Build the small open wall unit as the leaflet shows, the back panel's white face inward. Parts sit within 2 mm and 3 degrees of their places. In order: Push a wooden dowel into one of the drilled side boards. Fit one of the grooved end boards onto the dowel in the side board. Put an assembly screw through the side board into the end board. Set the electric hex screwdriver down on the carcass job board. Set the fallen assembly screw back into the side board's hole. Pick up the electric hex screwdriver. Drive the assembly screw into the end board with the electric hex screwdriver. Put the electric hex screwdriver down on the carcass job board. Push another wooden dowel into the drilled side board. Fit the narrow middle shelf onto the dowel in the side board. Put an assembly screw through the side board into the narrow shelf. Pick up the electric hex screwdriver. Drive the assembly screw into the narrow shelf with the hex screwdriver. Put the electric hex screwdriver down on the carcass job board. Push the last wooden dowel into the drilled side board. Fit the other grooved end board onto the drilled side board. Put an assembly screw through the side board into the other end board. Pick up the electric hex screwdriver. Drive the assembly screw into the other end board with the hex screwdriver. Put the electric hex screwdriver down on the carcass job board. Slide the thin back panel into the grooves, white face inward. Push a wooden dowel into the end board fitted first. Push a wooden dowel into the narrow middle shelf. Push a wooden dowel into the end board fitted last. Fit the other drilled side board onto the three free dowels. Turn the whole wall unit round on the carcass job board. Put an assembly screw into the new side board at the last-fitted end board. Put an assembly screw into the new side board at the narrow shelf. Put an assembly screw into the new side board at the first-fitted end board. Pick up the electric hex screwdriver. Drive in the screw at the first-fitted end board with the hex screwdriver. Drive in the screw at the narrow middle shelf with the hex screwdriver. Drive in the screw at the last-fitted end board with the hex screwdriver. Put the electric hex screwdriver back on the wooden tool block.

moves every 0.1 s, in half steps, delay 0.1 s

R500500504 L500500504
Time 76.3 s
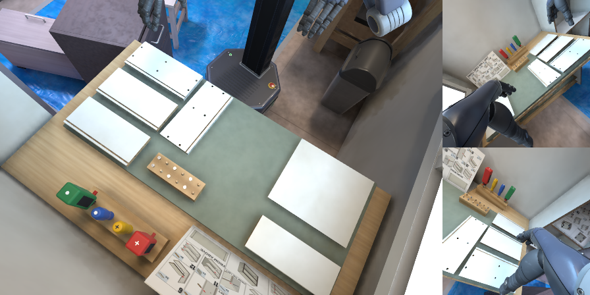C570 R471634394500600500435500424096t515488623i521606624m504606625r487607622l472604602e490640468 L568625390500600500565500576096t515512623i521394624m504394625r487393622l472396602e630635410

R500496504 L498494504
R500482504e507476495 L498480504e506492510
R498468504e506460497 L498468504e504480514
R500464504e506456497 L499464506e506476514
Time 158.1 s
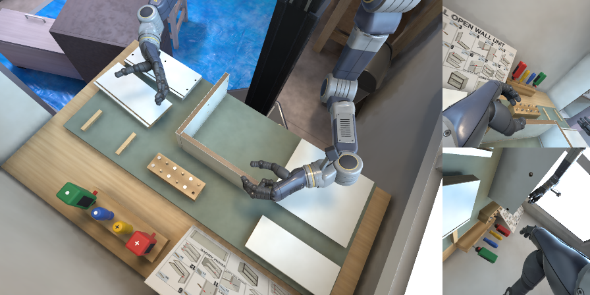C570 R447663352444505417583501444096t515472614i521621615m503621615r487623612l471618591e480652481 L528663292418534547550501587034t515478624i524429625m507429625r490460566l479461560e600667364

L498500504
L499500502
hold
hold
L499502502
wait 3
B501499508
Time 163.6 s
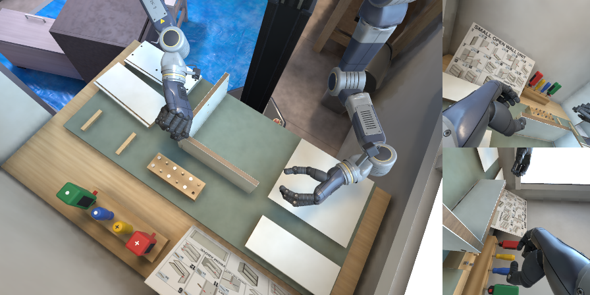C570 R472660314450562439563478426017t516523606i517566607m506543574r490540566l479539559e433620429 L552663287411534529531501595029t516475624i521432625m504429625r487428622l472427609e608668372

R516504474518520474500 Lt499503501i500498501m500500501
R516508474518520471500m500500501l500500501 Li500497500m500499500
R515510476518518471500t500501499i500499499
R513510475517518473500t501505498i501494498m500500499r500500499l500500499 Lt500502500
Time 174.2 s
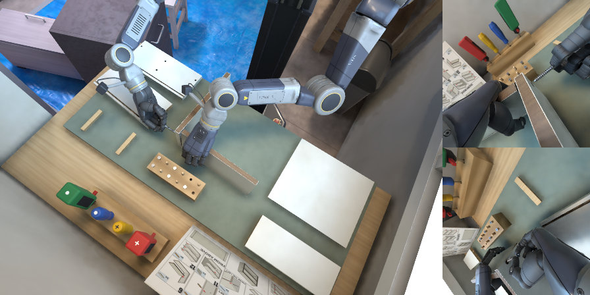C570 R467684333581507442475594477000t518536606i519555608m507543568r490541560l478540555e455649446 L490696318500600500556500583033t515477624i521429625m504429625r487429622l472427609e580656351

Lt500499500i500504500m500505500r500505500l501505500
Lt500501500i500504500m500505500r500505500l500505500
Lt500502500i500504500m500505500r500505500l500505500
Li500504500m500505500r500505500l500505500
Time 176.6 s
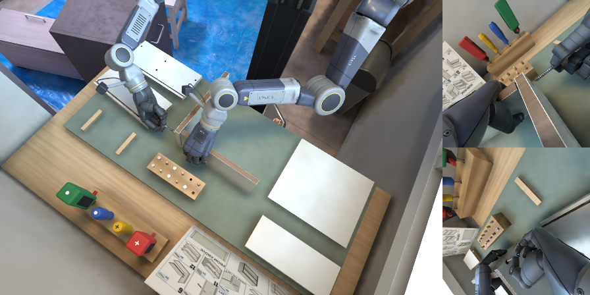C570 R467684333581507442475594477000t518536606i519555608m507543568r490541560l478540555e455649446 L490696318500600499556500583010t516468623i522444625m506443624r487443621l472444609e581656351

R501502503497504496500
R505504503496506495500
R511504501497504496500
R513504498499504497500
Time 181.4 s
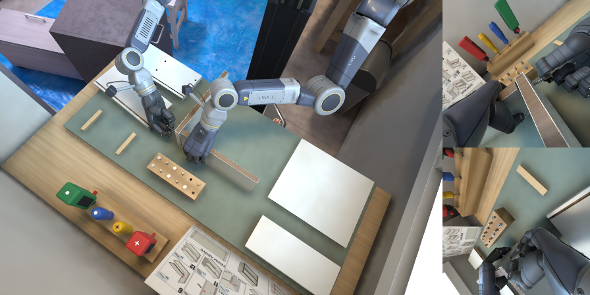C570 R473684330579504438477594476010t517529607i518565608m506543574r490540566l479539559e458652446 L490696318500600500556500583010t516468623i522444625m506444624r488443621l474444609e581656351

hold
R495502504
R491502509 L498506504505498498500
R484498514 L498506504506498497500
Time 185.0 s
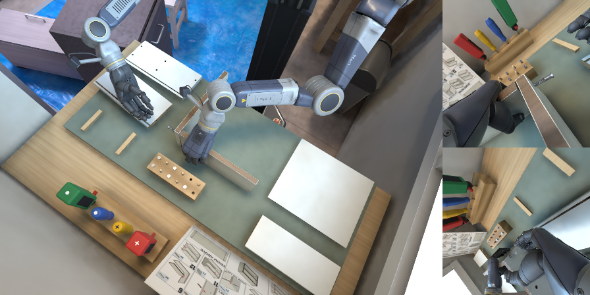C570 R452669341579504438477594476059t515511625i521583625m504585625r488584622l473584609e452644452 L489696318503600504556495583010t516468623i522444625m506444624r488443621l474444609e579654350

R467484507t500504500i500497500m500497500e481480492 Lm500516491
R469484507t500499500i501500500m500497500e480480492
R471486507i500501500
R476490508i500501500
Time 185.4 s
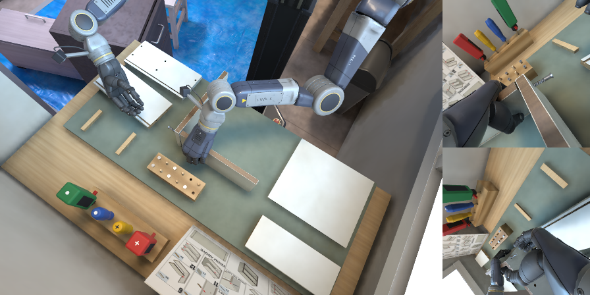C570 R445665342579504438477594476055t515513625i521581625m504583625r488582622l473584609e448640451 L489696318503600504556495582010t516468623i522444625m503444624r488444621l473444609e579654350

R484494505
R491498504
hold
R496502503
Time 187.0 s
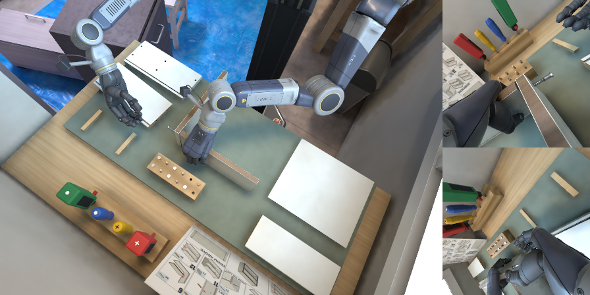C570 R448671332578517439461589475055t515512625i521582625m504582625r488582622l473584609e449644444 L490696318503600504556495582010t516468623i522444625m503444624r488444621l472445609e579654350

R511528454495498536500e508518463
R479532462493498548500e502508470
R456532468491496561500e497502476
R448526470491492568500e495502475
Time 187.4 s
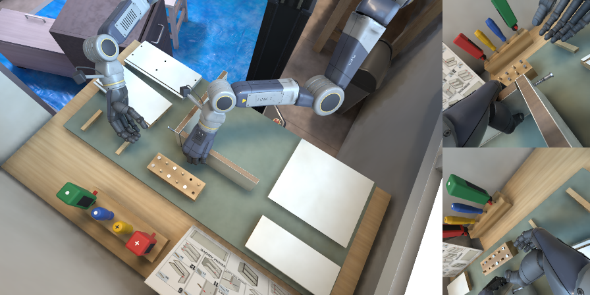C570 R445678323569540440433567469055t515512625i521582625m504582625r488582622l473584609e450646439 L490696318503600504556495583010t516468623i522444625m503444624r488444621l472445609e579654350

R447516468491488572500e496502473
R446506465489486578500e496498473
R447498463488480582500e496498473
R452486463491476586500
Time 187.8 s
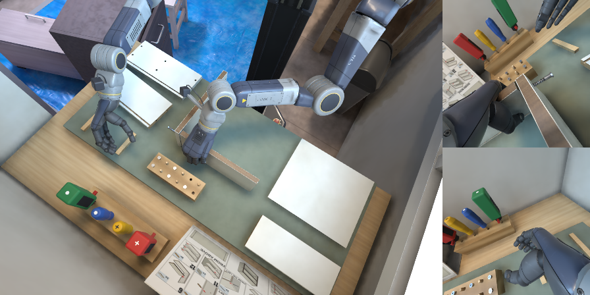C570 R435680315547566441413525457055t515512625i521582625m504582625r488582622l473584609e450647436 L490696318503600504556495583010t516468623i522444625m503444624r488444621l472445609e579654350

R461478463492472588500
R474470459492468588500 Lt501461480i497525487m502517490l500501500
R488464458493466587500
R504464459493462587500
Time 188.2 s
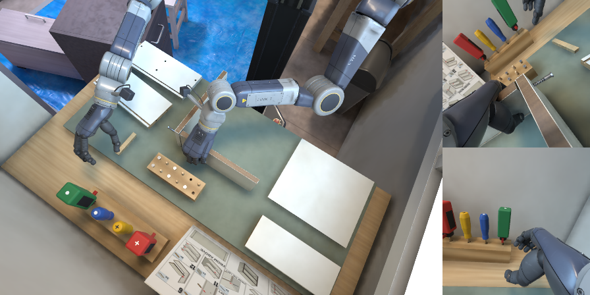C570 R427674304506582443435460436055t515512625i521582625m504582625r488582622l473584609e448645430 L490696318503600504556495583010t516468623i522444625m505444624r488444621l472445609e579654350

R500468466497460591500
R491472475503460597500
R490476481508462597500
R498484483508462592500
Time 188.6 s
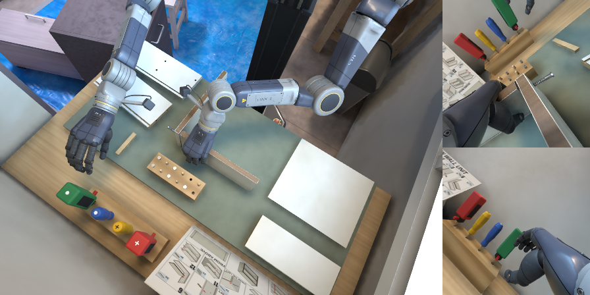C570 R425667297467572439498435424055t515512625i521582625m504582625r488582622l473584609e447643428 L490696318503600504556495583010t516468623i522444625m506444624r488444621l472445609e579654350

R507492486510460584500
R512500490513462579500 Lt500461480r500507497l501502500
R511506492512464572500e491486482
R512510495512466563500e494490481
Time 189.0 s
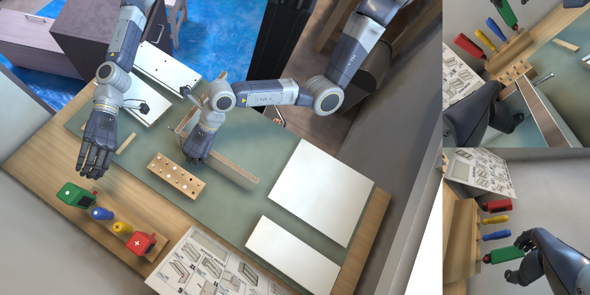C570 R426665294448552432551455427055t515512625i521582625m504582625r488582622l473584609e444640426 L490696318503600504556495583010t516468623i522444625m506444624r488444621l473445609e579654350

R512514499511470556500e491486484
R510516503509474548500
R507516504507478538500
R505514503507484529500
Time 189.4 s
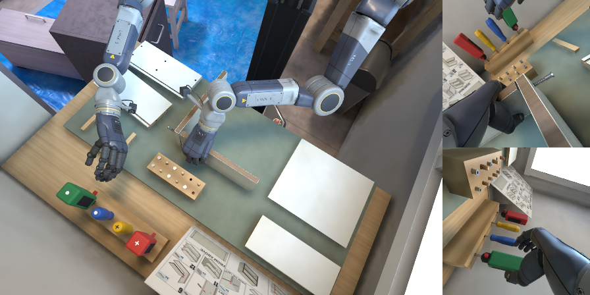C570 R429667293446535423578487439055t515512625i521582625m504582625r488582622l473584609e443639425 L490696318503600504556495583010t516469623i522444625m506444624r487444621l473445609e579654350

R503510504507488522500
R501508503505492512500
hold
R499502502500500500500
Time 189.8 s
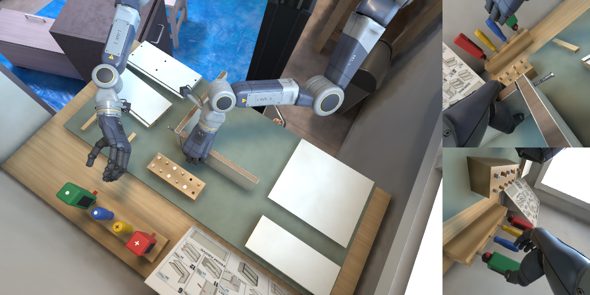C570 R430668293448531420584500445055t515512625i521582625m504582625r488582622l473584609e442636424 L490696318503600504556495583010t516469623i522444625m506444624r487444621l473445609e579654350

hold
hold
hold
hold
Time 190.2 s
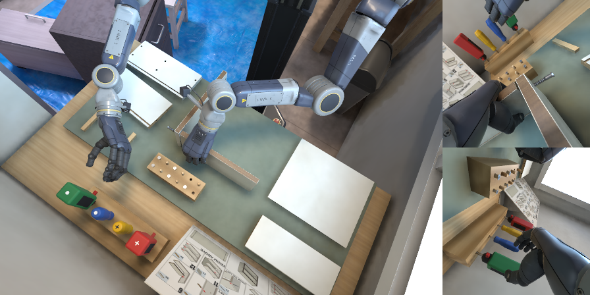C570 R430668293448531420584500445055t515512625i521582625m504582625r488582622l473584609e442636424 L490696318503600504556495583010t516469623i522444625m506444624r487444621l473445609e579654350

R493506496
R489510492
R489512487
R487514486
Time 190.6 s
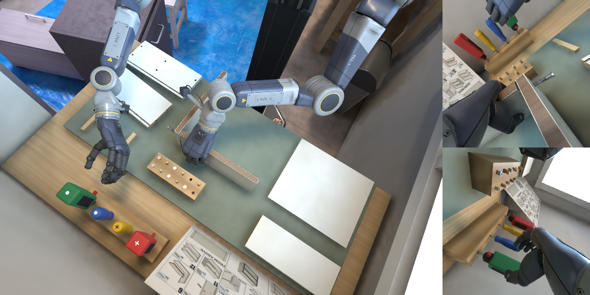C570 R428670291448531420584500445055t515512625i521582625m504582625r488582622l473584609e443637422 L490696318503600504556495583010t516469623i522444625m506444624r487444621l473445609e579654350

R489512487
R489510490
R494508495
R498504499
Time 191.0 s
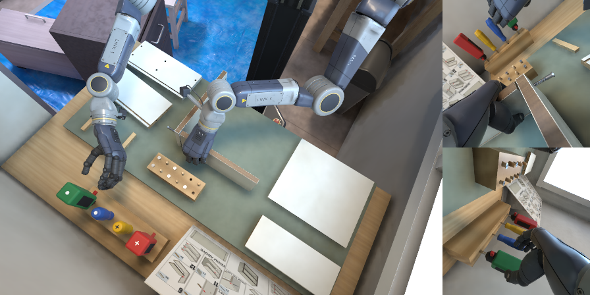C570 R427672288448531420584500445055t515512625i521582625m504582625r488582622l473584609e444639418 L490696318503600504556495583010t516469623i522444625m506444624r487444621l473445609e579654350

hold
hold
hold
hold
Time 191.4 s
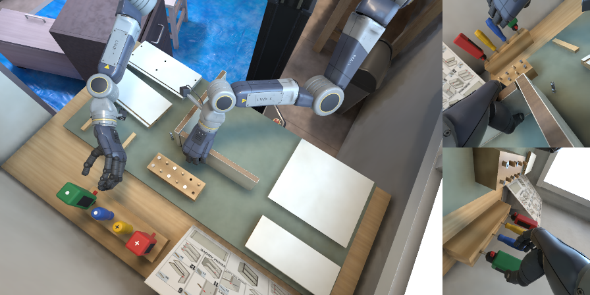C570 R427672288448531420584500445055t515512625i521582625m504582625r488582622l473584609e444639418 L490696318503600504556495583010t516469623i522444625m506444624r487444621l473445609e579654350

hold
Lr502507497l501502499
hold
hold
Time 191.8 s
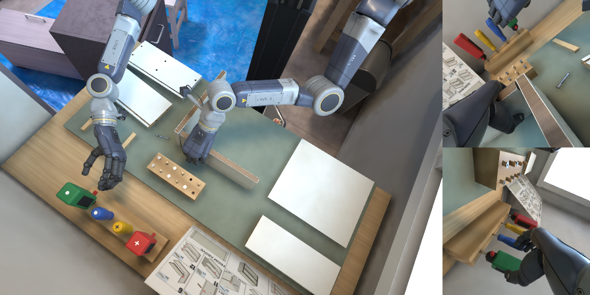C570 R427672288448531420584500445055t515512625i521582625m504582625r488582622l473584609e444639418 L490696318503600504556495583010t516469623i522444625m506444624r489444621l473445609e579654350

R496504500
R492506494
R487508486498502499500 Lr500506497l500501500
R482510479
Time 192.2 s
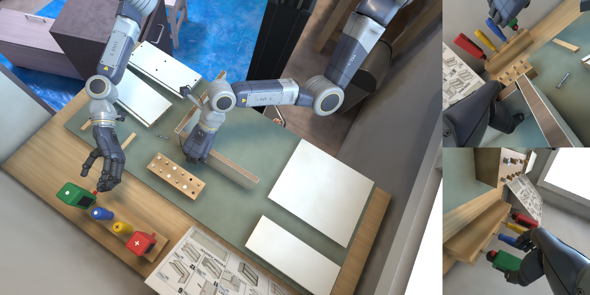C570 R426672287448531421584500445055t515512625i521582625m504582625r488582622l473584609e445639417 L490696318503600504556495583010t516469623i522444625m506444624r489444621l473445609e579654350

R480512474498502499500
R480512474498502499500
R480512474 Ll501502499
R479512475500502500500
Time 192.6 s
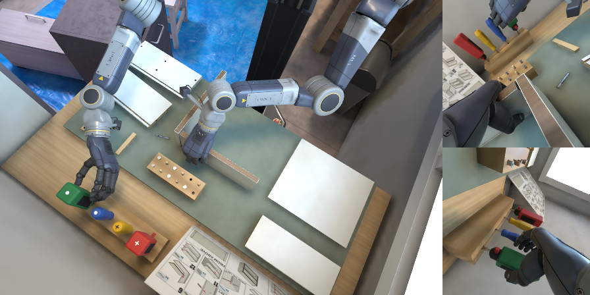C570 R421675280447531421583499444055t515512625i521582625m504582625r488582622l473584609e448639406 L490696318503600504556495583010t516469623i522444625m506444624r488444621l473445609e579654350

R482510479
R487508486
R492506494
hold
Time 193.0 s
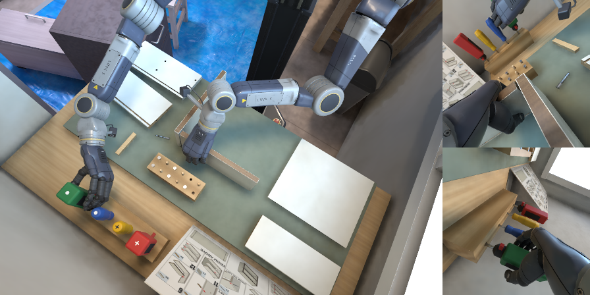C570 R419676276446531421582499443055t515512625i521582625m504582625r488582622l473584609e450638401 L490696318503600504556495583010t516469623i522444625m506444624r488444621l473445609e579654350

hold
hold
Rt500501500i500499500m500499500r500499500l500498500
Rt500505500i500495500m500495500r500495500l500494500
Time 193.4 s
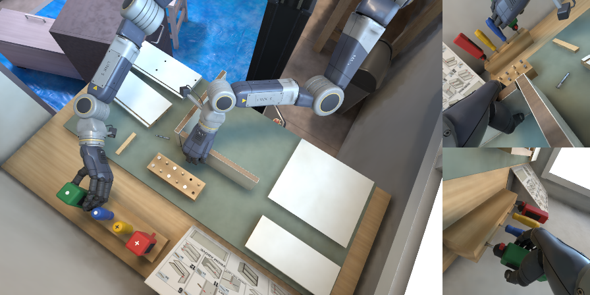C570 R418676276446531421582499443055t515512625i521582625m504582625r488582622l473584609e450638400 L490696318503600504556495583009t516469623i522444625m506444624r488444621l473445609e579654350

Rl500494500
Rt500504500i500495500m500495500r500495500l500494500
Rt500504500i500495500m500495500r500495500l500494500
Rt500504500i500495500m500495500r500494500l500494500
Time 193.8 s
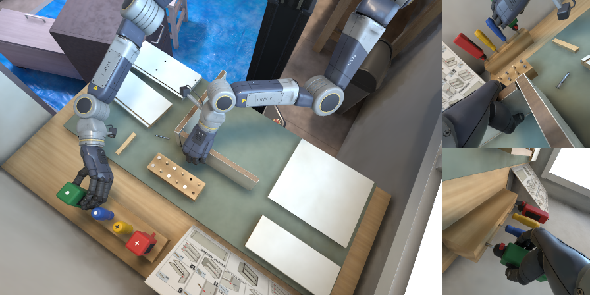C570 R418676276446531421582499443043t515517625i521575625m504576625r488576622l473575609e450638400 L490696318503600504556495583010t516469623i522444625m506444624r488444621l473445609e579654350

Rt500504500i500495500m500495500r500494500l500495500
Rt500499500i500495500m500495500r500494500l500495500
Rt500507499i500497500m500499500r500498499l500498500
Rt501520496i500493498m500498499r500497499
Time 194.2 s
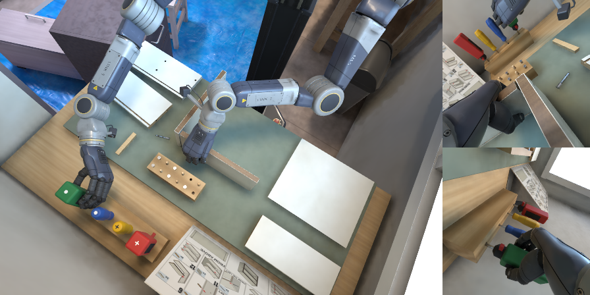C570 R418676276446531421582499443040t515517625i521571626m504571626r488571622l473570609e450638400 L490696318503600504556495583010t516469623i522444625m506444624r488444621l473445609e579654350

Rt502531492i500489497m500496498r500497499
Rt502530491i499487496m500494497
Rt502531491i499485496m500492498
Rt502530491l500498500
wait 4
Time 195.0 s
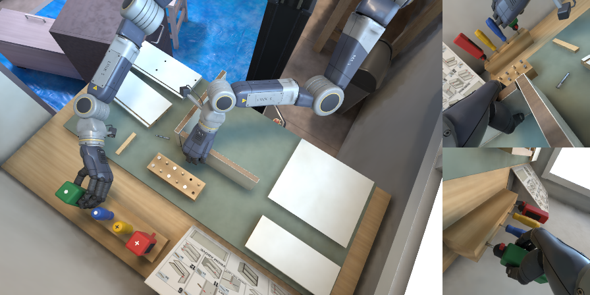C570 R418676276446531422582499443037t515520624i521571625m504572625r488572622l472571609e450638400 L490696318503600504556495583010t516469623i522444625m506444624r488444621l473445609e579654350

R502500501
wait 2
R499498502
R499494502
R499484502
